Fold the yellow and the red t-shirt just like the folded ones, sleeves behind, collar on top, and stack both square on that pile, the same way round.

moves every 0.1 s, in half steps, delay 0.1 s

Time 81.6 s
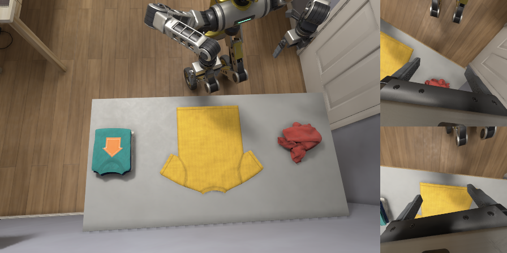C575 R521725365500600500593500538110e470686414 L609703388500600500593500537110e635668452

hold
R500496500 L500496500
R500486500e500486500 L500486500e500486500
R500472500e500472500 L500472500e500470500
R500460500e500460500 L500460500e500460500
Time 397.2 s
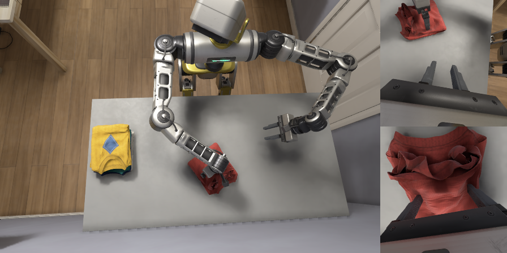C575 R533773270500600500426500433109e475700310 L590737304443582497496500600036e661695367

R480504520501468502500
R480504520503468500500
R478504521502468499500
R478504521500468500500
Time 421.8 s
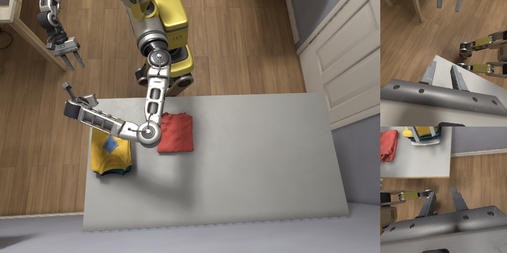C575 R374738378526582449406509466039e363681477 L392737342480582554594500534036e473695293

B509501576
B510501579
B510500581
B511500583
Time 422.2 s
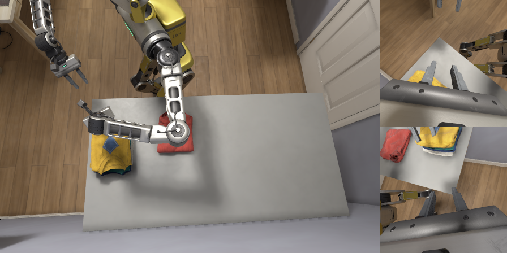C575 R384738356537582456417509445039e350681450 L409737325468582548583500555036e499695296

L502500499 B511501585
B511501586
R502500499 B510501586
B510501586
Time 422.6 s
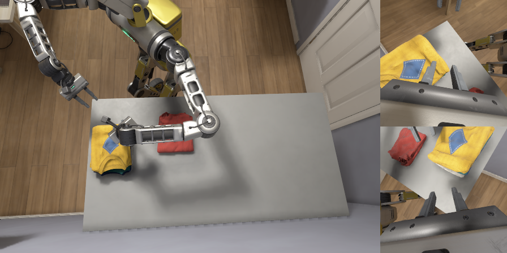C575 R399738335547582467433509426039e343681417 L432738311457582538567500574036e526695306

B510501585
B510501583
B510501580
B510501577
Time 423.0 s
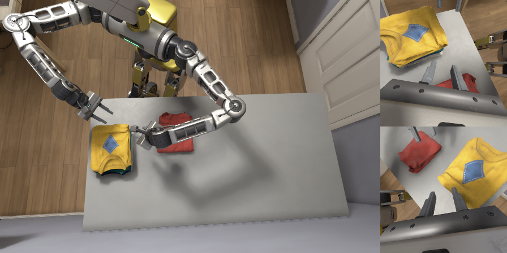C575 R420738319554582480454509412039e344681385 L457737304449582526546500589036e550695322

B509500574
B509500570
B508500566
L497500500 B508501561
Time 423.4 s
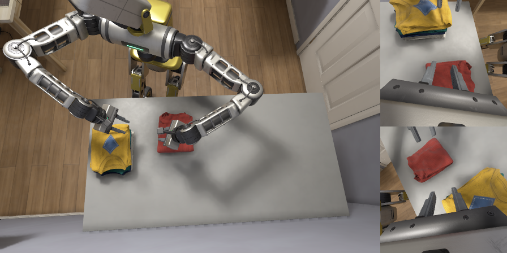C575 R439738309557582492473509404039e352681358 L479737303444582515527500596036e566695340

B507501555
B506500549
B505500543
R497498500 B504500537
